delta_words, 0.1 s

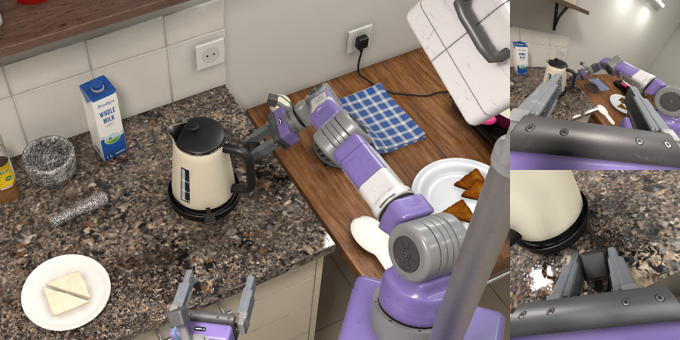R -3 1497 1343, -78 62 -13, -17 -1 99, 39. L -56 1102 690, 21 7 97, 97 -14 -20, 94. Camera 1544, 0 76 65, 100 0 0

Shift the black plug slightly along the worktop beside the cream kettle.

R right 5 down 8 near 14 ccw 3 close 39 L right 0
